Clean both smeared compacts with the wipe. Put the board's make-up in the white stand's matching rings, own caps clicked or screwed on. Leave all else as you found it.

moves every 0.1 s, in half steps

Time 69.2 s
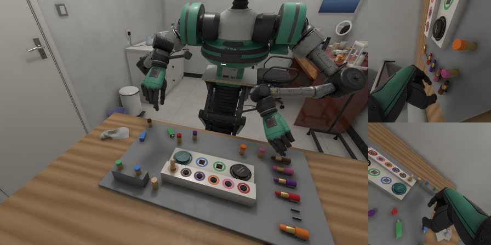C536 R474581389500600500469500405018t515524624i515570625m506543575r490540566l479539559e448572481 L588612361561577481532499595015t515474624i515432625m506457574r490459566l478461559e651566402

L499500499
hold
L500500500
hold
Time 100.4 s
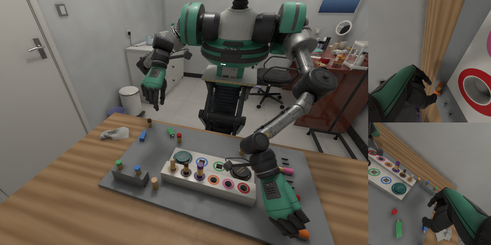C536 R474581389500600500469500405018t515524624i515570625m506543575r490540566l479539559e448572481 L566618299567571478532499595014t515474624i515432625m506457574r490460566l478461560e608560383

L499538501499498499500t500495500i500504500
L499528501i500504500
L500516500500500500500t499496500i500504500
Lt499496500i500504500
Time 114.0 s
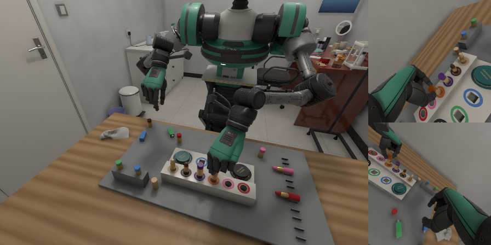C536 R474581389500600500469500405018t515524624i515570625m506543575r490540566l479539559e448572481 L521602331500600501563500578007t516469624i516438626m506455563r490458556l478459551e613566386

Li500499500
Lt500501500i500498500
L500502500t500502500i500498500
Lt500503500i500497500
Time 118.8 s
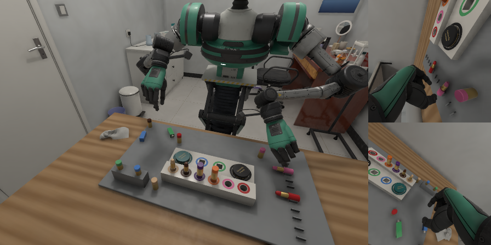C536 R474581389500600500469500405018t515524624i515570625m506543575r490540566l479539559e448572481 L583611348554582482532500595015t515474624i515432625m506456574r491460565l478461559e649562398

hold
hold
hold
L497518500
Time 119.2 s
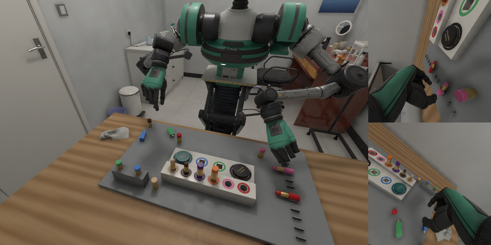C536 R474581389500600500469500405018t515524624i515570625m506543575r490540566l479539559e448572481 L583611348554582482532499595015t515474624i515432625m506456574r491460565l478461559e649562398

L497534500501500499500
L496544501
L497542500t500497500i500502500
L499538501t500495500i500504500
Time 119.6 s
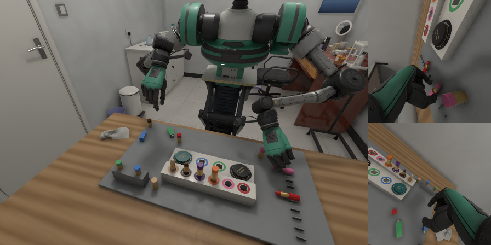C536 R474581389500600500469500405018t515524624i515570625m506543575r490540566l479539559e448572481 L582620348555582483532498595013t515473624i515433625m506456574r491460565l478461559e647565399

L501530501
L499516501t500496500i500504500
L500506500t500496500i500504500
Lt500496500i500504500
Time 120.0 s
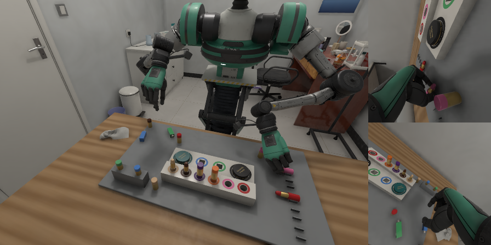C536 R474581389500600500469500405018t515524624i515570625m506543575r490540566l479539559e448572481 L583623348555582483532498595006t515468624i516438625m506456574r491460565l478461559e647567399

Lt500496500i500504500
Lt500498500i501504500
Lt500498499i500503499
Lt501493498i501506498m500500498r499500499l501500499
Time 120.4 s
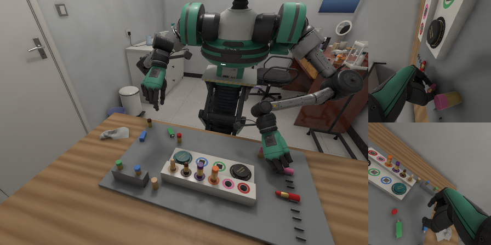C536 R474581389500600500469500405018t515524624i515570625m506543575r490540566l479539559e448572481 L583623348555582483532498595004t515467625i516440625m506456574r491460565l478461559e647567399

Lt501488496i501510496m500500497r500500497l501500497
hold
Li502510497m500500497r500500497
Lm500500497r500500497l501500498
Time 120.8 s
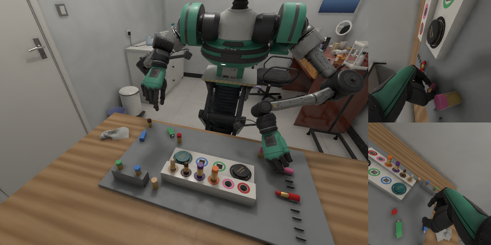C536 R474581389500600500469500405018t515524624i515570625m506543575r490540566l479539559e448572481 L583623348555582483532498595002t515466624i516440625m507456570r490460562l479461556e647567399

L499490499m500500497l500500498
L496474498501500504500m500500497r500500497l500500498e506486492
L489460494506502513500m500500497r500500497l500500498
L475454487513504523500
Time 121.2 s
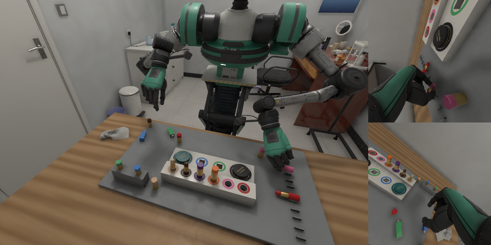C536 R474581389500600500469500405018t515524624i515570625m506543575r490540566l479539559e448572481 L581619348552584484533498594002t515465624i516440625m507456567r491460559l479461554e648564398

L462450478517506531500m500500497r500499498l500499498
L452450476518506535500
L450452475518506535500
L449454473518506535500m500499498r499499499l500499499
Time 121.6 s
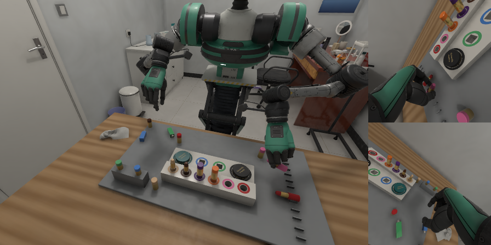C536 R474581389500600500469500405018t515524624i515570625m506543575r490540566l479539559e448572481 L571609343529596495538494592002t515465624i516440625m507456564r491459557l479460552e648561396

L449456473518506535500
L449456473519508536500
L449456473519508536500r500498499l500499499
L448458472518506535500
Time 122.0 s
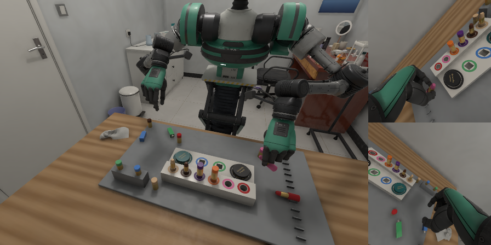C536 R474581389500600500469500405018t515524624i515570625m506543575r490540566l479539559e448572481 L560600339505600507545491589003t515465624i516440625m507455563r490458556l478458551e646560394

L448460472516506536500
L449464473516506536500
L453470475518506535500
L455476476518506535500
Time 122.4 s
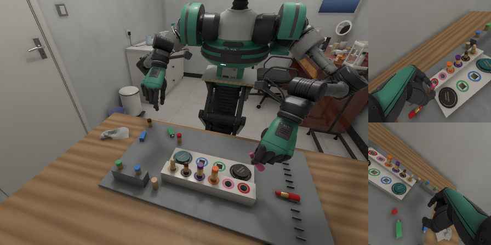C536 R474581389500600500469500405018t515524624i515570625m506543575r490540566l479539559e448572481 L548594334482596520550492586003t515465624i516440625m507455563r490457556l478458551e641561392

L457482476518506535500
L462486478518506535500e476508494
L466494480518506535500
L467500481516506536500
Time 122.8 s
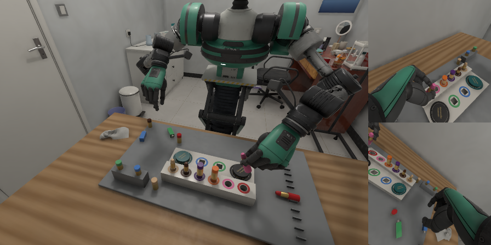C536 R474581389500600500469500405018t515524624i515570625m506543575r490540566l479539559e448572481 L540591330461586533556493583003t515465624i516440625m507455563r490457556l478458551e636563390

L471512483516506536500
L474520483518506535500
L480532486518506535500
L485542489518506535500
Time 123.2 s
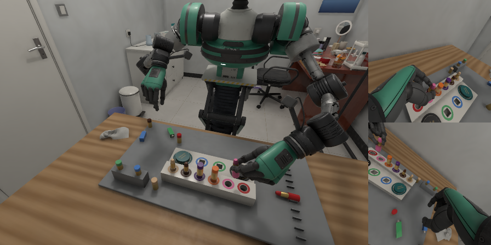C536 R474581389500600500469500405018t515524624i515570625m506543575r490540566l479539559e448572481 L534595328444569546561497579003t515465624i516440625m507455563r490457556l478458551e629568391

L492548494515504529500
L495544497512504522500
L497532500506502513500
L500514500t502490497i501511496
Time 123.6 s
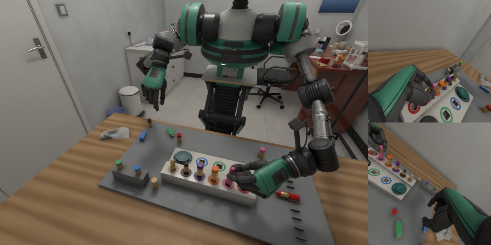C536 R474581389500600500469500405018t515524624i515570625m506543575r490540566l479539559e448572481 L533602327436557552563500578003t515465624i516440625m507455563r490457556l478458551e622573393

hold
hold
hold
hold
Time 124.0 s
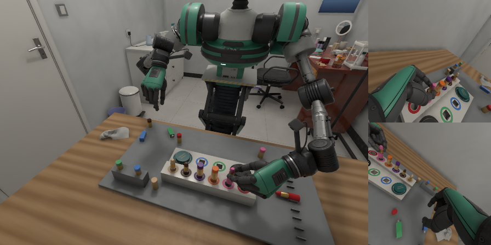C536 R474581389500600500469500405018t515524624i515570625m506543575r490540566l479539559e448572481 L533602327436557552563500578003t516466624i516440625m507455563r490457556l478458551e622573393

L500508503499500499500
L500514503496500498500
L500520503
L499522501
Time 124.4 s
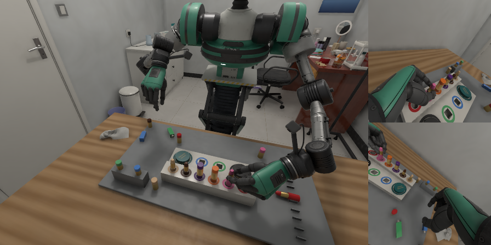C536 R474581389500600500469500405018t515524624i515570625m506543575r490540566l479539559e448572481 L533605328436558551563501578003t516466624i516440625m507455563r490457556l478458551e622574394

L499524501
L501528501
L503526500t498490497
hold
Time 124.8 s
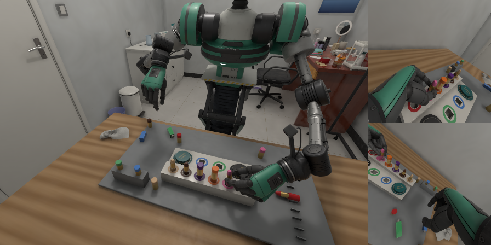C536 R474581390500600499469500405018t515524624i515570625m506543575r490540566l479539559e448572481 L532608328436558550563502578002t520465624i516440625m507455563r490457556l478458551e620574394

L506514500t495491497
hold
hold
L506498500t494492498
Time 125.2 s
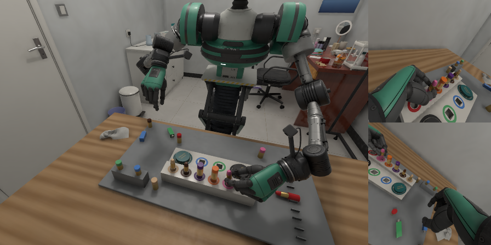C536 R474581390500600500469500405018t515524624i515570625m506543575r490540566l479539559e448572481 L532608328436558550563502578002t520464624i516440625m507455563r490457556l478458551e620574394

L506484500
L504474499
L500468500t497492497i502509497
L500476500t500495499i501505499
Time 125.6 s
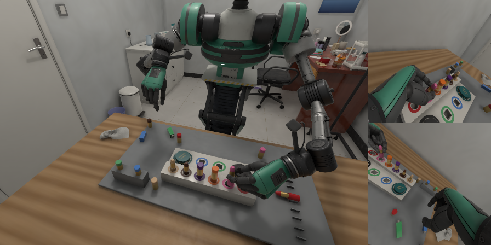C536 R475581389500600500469500405018t515524624i515570625m506543575r490540566l479539559e448572481 L533603328436558550563501578003t514466624i516440625m507455563r490457556l478458551e622574394

Lt501496499i501504499m500501502r500501502l501501502
Lm500501503
Lr500501503l501501502
Lm500500502
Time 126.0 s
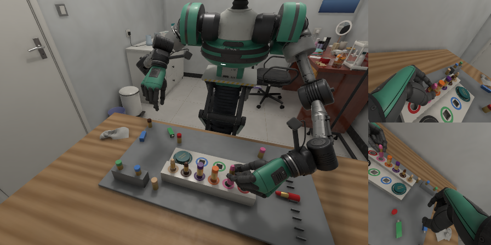C536 R474581389500600500469500405018t515524624i515570625m506543575r490540566l479539559e448572481 L533602327437559550563501578003t514466624i516440625m507456565r490458558l479459553e622573394

hold
hold
L500486506
L501474516503498500500
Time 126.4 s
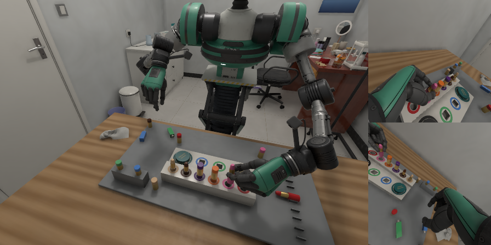C536 R474581389500600500469500405018t515524624i515570625m506543575r490540566l479539559e448572481 L533601328436558550563501578003t514466624i516440625m507456566r490458559l479459553e623573394

L500472543506496500500e546504518
L499480571507496502500
L499490595508496500500t501495499l500500501
L498492603510494502500t501494498i500506498
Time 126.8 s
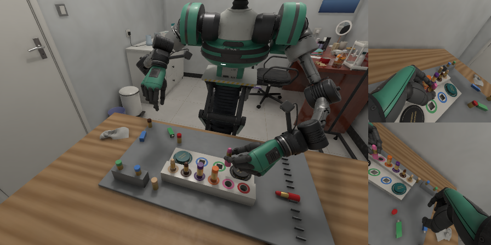C536 R474581389500600500469500405018t515524624i515570625m506543575r490540566l479539559e448572481 L533597342435556551560497580003t515466624i516440625m507456566r490458559l479459553e633575399

L498498606510494502500t502492498i501507498m500500499r500500499l500500499
L498504606510494502500t502491497i501508497m500499498r500499498l500499498
L497518605511494501500t501490497i501510497
L497532599511494501500t501489497i501511497m500499498r499499498
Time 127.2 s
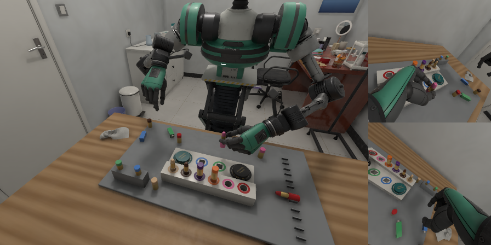C536 R474581389500600500469500405018t515524624i515570625m506543575r490540566l479539559e448572481 L532599363431552551556492583003t515465624i516440625m507455564r490457557l478458552e645577410

L498554579511494501500t501490497l500500499
L500568557510494502500t500493498i501507498
L500568533510494502500t500496499i501504499m500501500
L499556514m500501502r500500501l501500501
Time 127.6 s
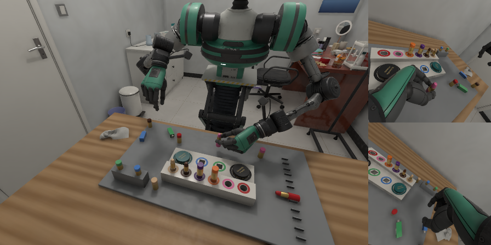C536 R474581389500600500469500405018t515524624i515570625m506543575r490540566l479539559e448572481 L532611373429548551552487585003t515466624i516440625m507455563r489457556l478459551e649580418

L500542503r500501502l501501502
L500532500m500500502
L500516500
hold
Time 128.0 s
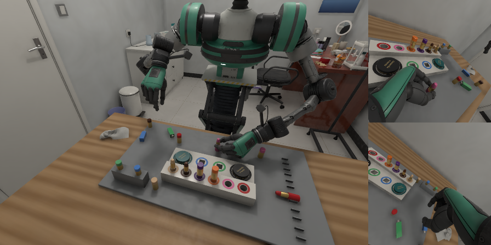C536 R474581389500600500469500405018t515524624i515570625m506543575r490540566l479539559e448572481 L532617374429548551552487584003t515466624i516440625m507456566r490458558l478460553e647582420

hold
L500500500t500497499i500503499m500500501r500500501l500500501
L500502500t500499500i500501500r500500501l500500501
Lt500501500i500499500m500500499r500500499l500500499
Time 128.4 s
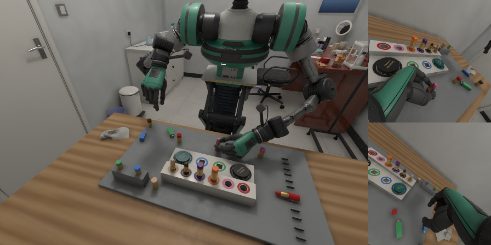C536 R474581389500600500469500405018t515524624i515570625m506543575r490540566l479539559e448572481 L532617374429548551552487584004t515467625i516440626m507456566r490458559l478460554e647582420

Lt500501500m500500499r500500499l500500499
Lt500502500i500498500
Lt500502500i500497500
Lt500506500i499493500m500500502r500500501l501500501
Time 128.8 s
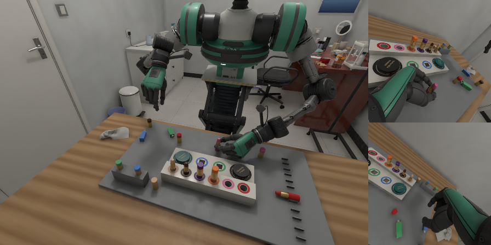C536 R474581389500600500469500405018t515524624i515570625m506543575r490540566l479539559e448572481 L532617374429548551552487584008t515469625i516437626m507456565r490458558l478460553e647582420

Lr500500503l500500503
Lr500500504
Lm499502504r500500504l500500503
L500492500499500499500m499501505
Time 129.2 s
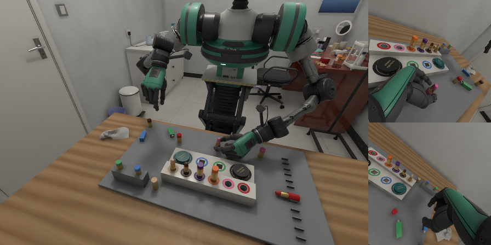C536 R474581389500600500469500405018t515524624i515570625m506543575r490540566l479539559e448572481 L532617374429548551552487584014t515474625i515432626m507457569r490458562l478460556e647582420

L500480500496500496500r500500502l501500502
L499472501491502490500r500500502
L497472503483506483500m500500502l500500502
L497476503477510477500m500500502l500500501
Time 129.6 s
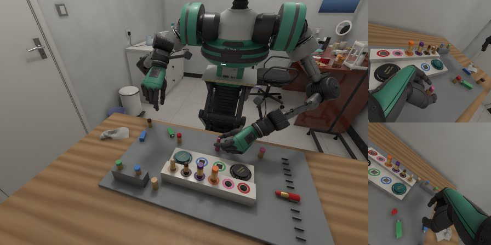C536 R474581389500600500469500405018t515524624i515570625m506543575r490540566l479539559e448572481 L532612374434558548553490584014t515474625i515432626m506457572r490458565l478460558e649580418

L497476500475510474500m500500502r500501501
L496478501476508473500l501501501e496484471
L496476501475508474500r500501501
L497478503475510474500
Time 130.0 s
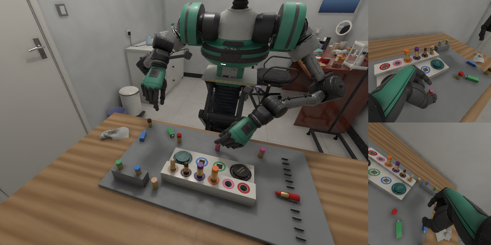C536 R474581389500600500469500405018t515524624i515570625m506543575r490540566l479539559e448572481 L532609374449576540557495582014t515474625i515432626m506457574r490460566l479461559e648577412

L497478503475510474500
L497478503475508474500
L496478501476508476500
L496480504479508476500
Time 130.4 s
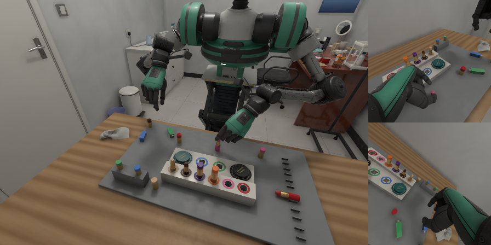C536 R474581389500600500469500405018t515524624i515570625m506543575r490540566l479539559e448572481 L532605373465590528561499579014t515474625i515432626m506457574r490460566l479461559e645576408

L497484503483508481500
L499490501488504487500
hold
L499498501
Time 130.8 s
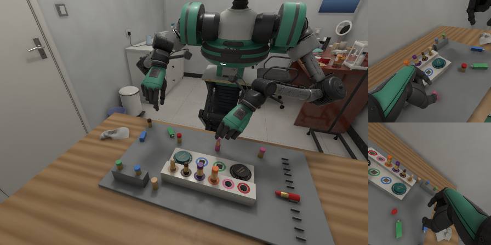C536 R474581389500600500469500405018t515524624i515570625m506543575r490540566l479539559e448572481 L532603373473594522563500578014t515474625i515432626m506457574r490460566l479461559e642576405

hold
hold
hold
L501516501500502500500
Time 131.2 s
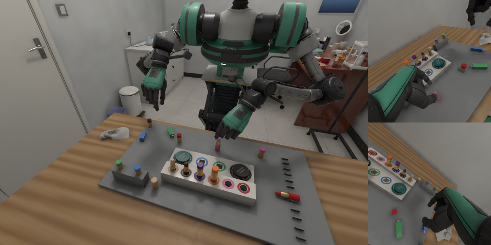C536 R474581389500600500469500405018t515524624i515570625m506543575r490540566l479539559e448572481 L532603374473594522563500578014t515474625i515432626m506457574r490460566l479461559e642576405

L501532504
L503542506
L501540504497500500500t500497500i500503500
L501536501t500494500i500505500
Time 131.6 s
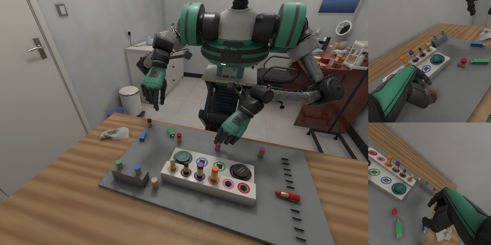C536 R474581389500600500469500405018t515524624i515570625m506543575r490540566l479539559e448572481 L532611374474594521563500577013t515473625i515433626m506457574r490460566l479461559e642577407

L501528501i500506500
L501516501t500495500i500506500
L500506500t500495500i501506500
Lt500495500i501506500
